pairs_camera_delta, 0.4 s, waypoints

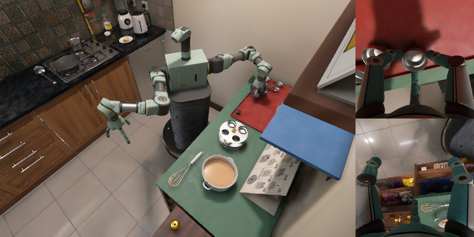R -339 90 1095, 6 63 77, 98 -17 6, 142, tips 0 -82 147, 71 41 147, -71 41 147. L 620 -193 1440, 6 63 77, -49 70 -53, 56, tips 0 36 146, 31 -18 146, -31 -18 146. Base. Camera 1069, -6 -63 -77

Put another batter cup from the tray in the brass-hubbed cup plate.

R: position x=+0 y=+0 z=+0 | L: position x=-1 y=-11 z=-13 grip=-19 thumb thumb_x=+0 thumb_y=-14 thumb_z=-5 index index_x=-19 index_y=+11 index_z=-7 middle middle_x=+19 middle_y=+11 middle_z=-7 | base forward=+0 left=+0 turn_left=+0.0
